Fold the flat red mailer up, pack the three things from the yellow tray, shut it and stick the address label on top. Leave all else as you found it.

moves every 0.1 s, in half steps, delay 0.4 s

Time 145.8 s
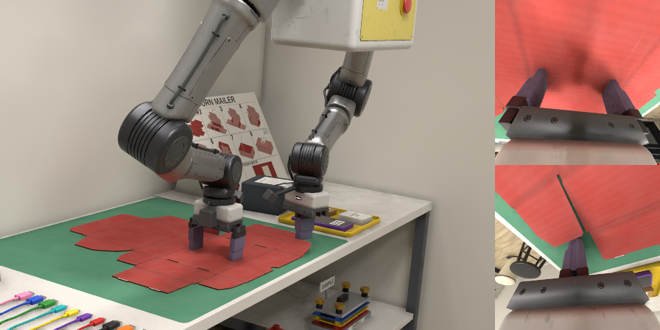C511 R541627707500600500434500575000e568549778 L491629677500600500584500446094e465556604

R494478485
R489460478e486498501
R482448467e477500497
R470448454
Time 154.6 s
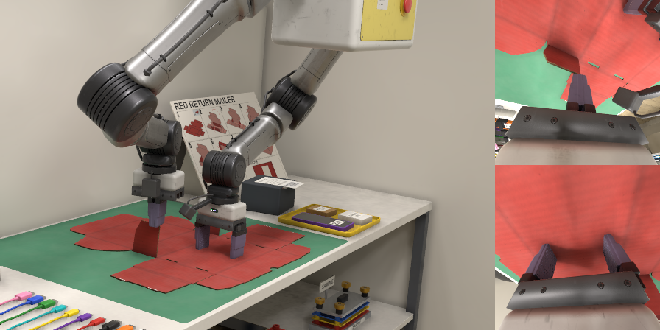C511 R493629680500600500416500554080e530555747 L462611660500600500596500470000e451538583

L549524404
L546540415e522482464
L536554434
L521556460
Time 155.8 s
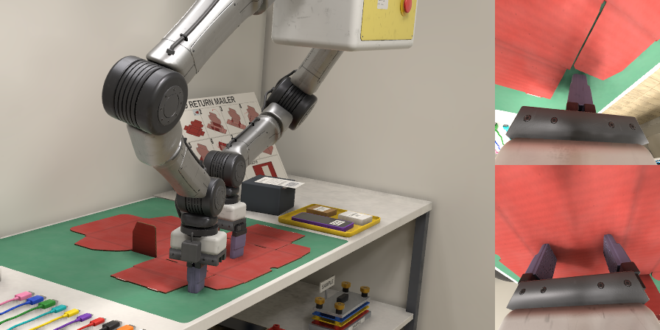C511 R493629680500600500416500554080e530554747 L485630621500600500596500470000e465532561

L509480510
L509476512
L509478510
L500496500
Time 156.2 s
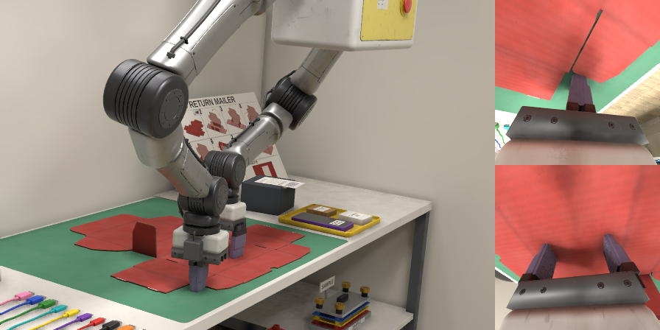C511 R493629680500600500416500554080e530555747 L485630622499600499596500470000e465533562

L493516487
L492526485
L496524493
L506512507
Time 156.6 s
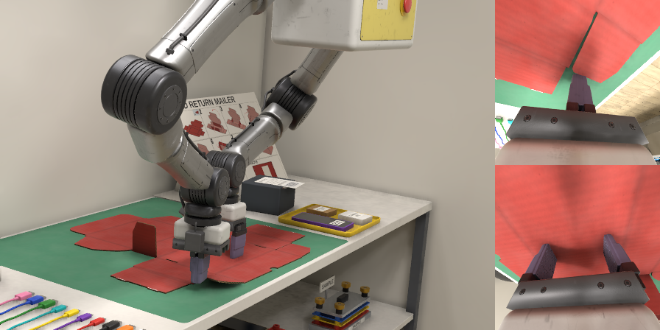C511 R493629680500600500416500554080e530554747 L486625623499600499596500470000e464532561

L510498514
L509488512
L509478512
L515462519
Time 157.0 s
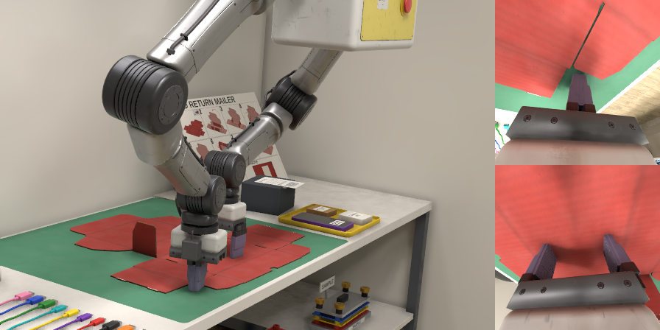C511 R493629680500600500416500554080e530555747 L485630622500600500596500470000e465532561

L521450530
L532450548
L541460562
L550480574e510548543
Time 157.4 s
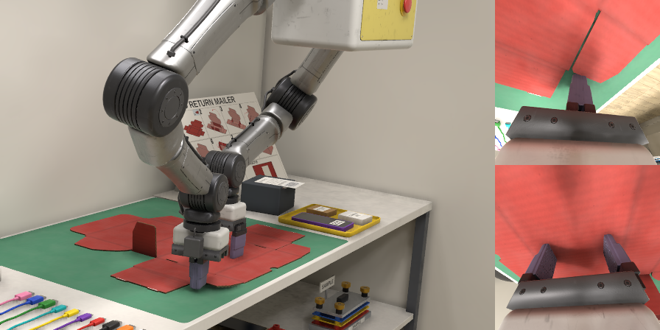C511 R493629680500600500416500554080e530554747 L486628623499600499596500470000e465533561

L550504574
L542524564
L535540551
L527546535
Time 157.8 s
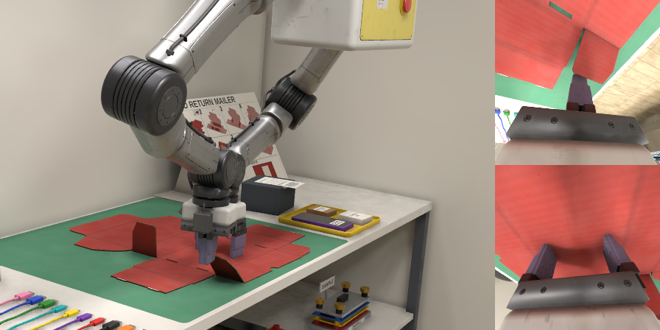C511 R493629680500600500416500554080e530554747 L490617629500600499595500470000e465533562

L515540519
L508526506
L502514500
hold
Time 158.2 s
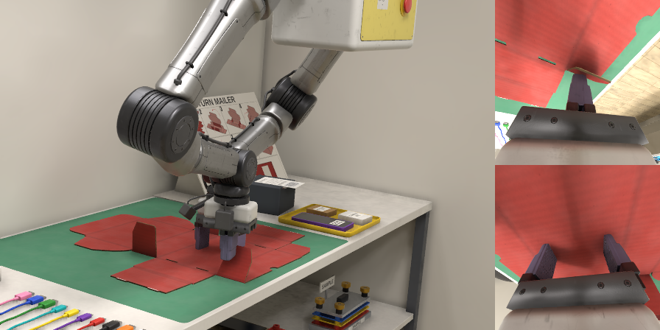C511 R493629680500600500416500554080e529555747 L499621644500600500596500470000e469546574

hold
hold
hold
hold
